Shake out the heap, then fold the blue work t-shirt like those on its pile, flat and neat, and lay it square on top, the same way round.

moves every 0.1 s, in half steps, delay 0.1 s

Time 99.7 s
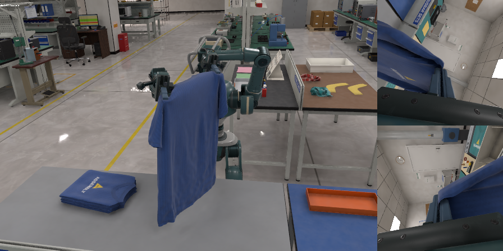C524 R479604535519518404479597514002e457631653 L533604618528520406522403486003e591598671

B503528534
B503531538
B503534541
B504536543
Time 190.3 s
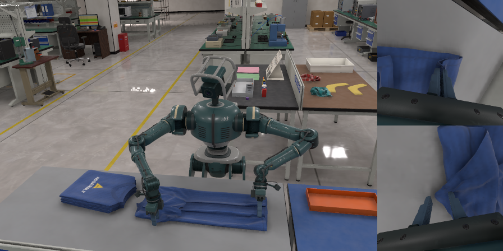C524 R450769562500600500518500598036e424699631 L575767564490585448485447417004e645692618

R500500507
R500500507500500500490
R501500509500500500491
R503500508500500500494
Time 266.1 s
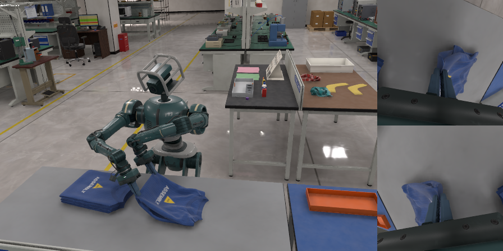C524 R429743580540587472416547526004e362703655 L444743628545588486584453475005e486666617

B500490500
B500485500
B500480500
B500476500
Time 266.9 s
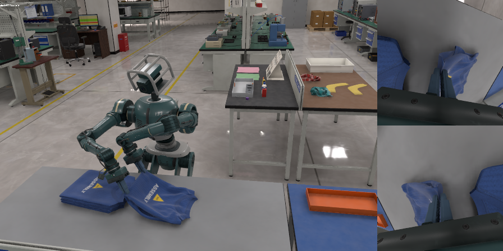C524 R412743585540587472416547526004e347703660 L427743633545588486584453475005e471666622

B500464500
B500464500
B500464500
B500465500
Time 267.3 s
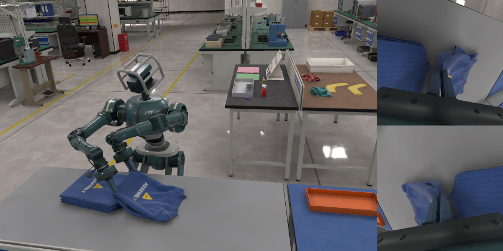C524 R397743589540587472416547526004e332703664 L412743638545588486584453475005e456666626

B500467500
B500470500
B500473500
B500476500
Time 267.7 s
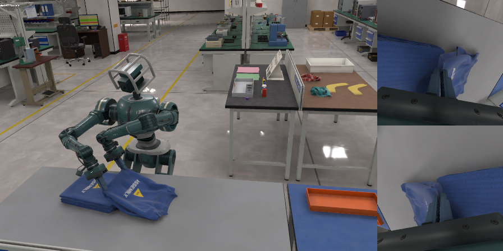C524 R384743594541587472416547526004e318703669 L399743642545588486584452475005e442666631

B500480500
B500485500
B500490500
hold
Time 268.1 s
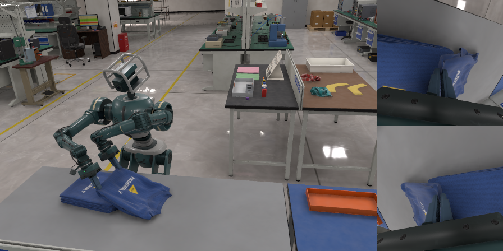C524 R376743596541587472416547526004e309703671 L391743644545588486584452475005e433666634

hold
hold
hold
hold
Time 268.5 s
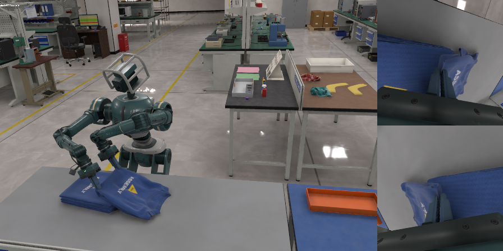C524 R376743596540587472416547526004e308703672 L391743645545588486584453475005e432666634

hold
hold
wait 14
B500496500
B500489500
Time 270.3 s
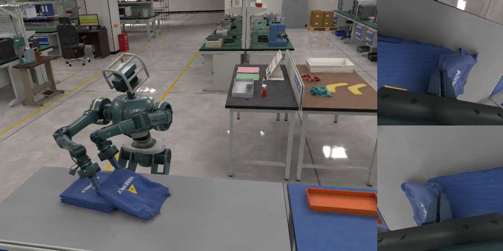C524 R376743596540587472416547526004e308703672 L390743645545588486584453475005e432666634

B500483500
B500477500
B500473500
B500469500
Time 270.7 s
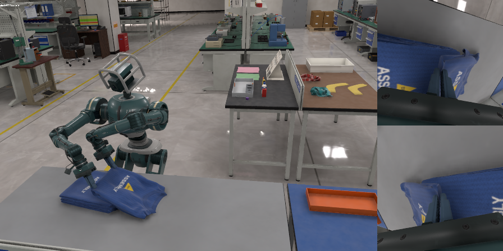C524 R368743599540587472416547526004e302703674 L383743647545588486584453475005e426666636

B500467500
B500465500
B499465500
B499467500
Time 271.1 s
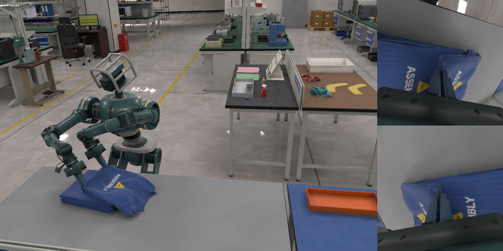C524 R354743603540587472416547526004e288703678 L368743651545588486584452475005e412666640

B500469500
B500472500
B500476500
B500481500
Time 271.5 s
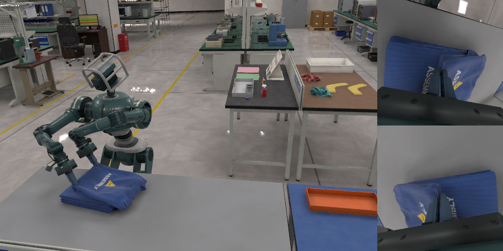C524 R341743607541587472416547526004e275703682 L356743656545588486584452475005e399666644

B500487500
B500494500
hold
hold
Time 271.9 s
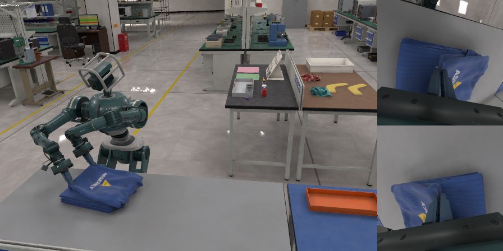C524 R336743609541587472416547526004e269703684 L351743657545588486584452475005e393666646

hold
hold
hold
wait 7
R497502502499500498500 L497500502
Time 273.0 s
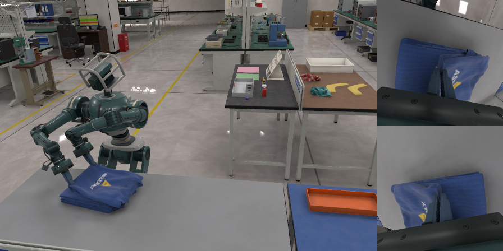C524 R336743609540587472416547526004e269703684 L351743657545588486584453475005e393666646

R491502504499500496500 L491502504501500497500
R484504506498500494500 L484504506498500494500
R480506506497500492500 L481508508497500492500
R478510507498502489500 L480510509496502491500
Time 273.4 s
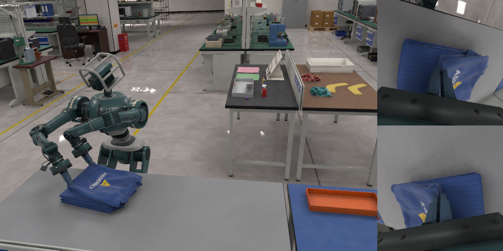C524 R334744610543586472417550525004e267704686 L349744658548587485583450475005e390667647

R475512510498502489500 L477512508498502489500
R475514510497500488500 L477514508497500488500
R478518507495500486500 L477518508497500488500
R481520508497500488500 L480520509497500488500
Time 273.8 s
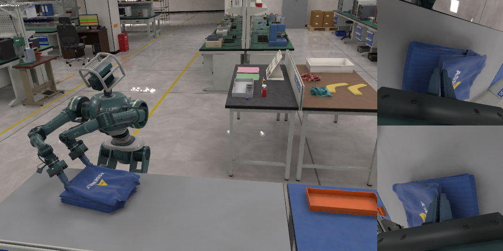C524 R329747611550581469422558524004e261708691 L344747660555582483578442476005e381671650

R481522508497500488500 L483522507495500489500
R484520506497500488500 L486520507496500491500
R488520503498500489500 L489518505497500492500
R494514502498500494500 L492514503498500494500
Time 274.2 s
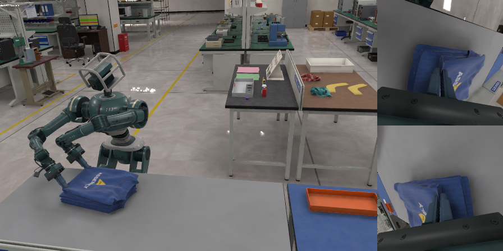C524 R325751613557575468427565523004e257714696 L341752661562576481573436477005e372676654

R497510502498500497500 L494510502499500496500
R498504501
R498502501 L500502500499500498500
hold
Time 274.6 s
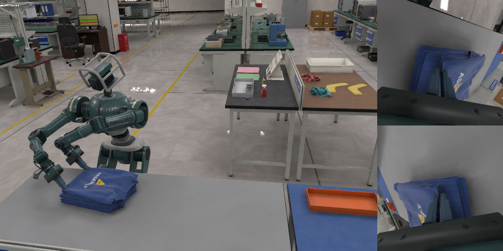C524 R325753613559574467429567522004e256716698 L340753662564575481571433478005e369679656

hold
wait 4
R496500501501500497500 L494500502
R493500500 L489500502500502500500
R491500501 L491500504
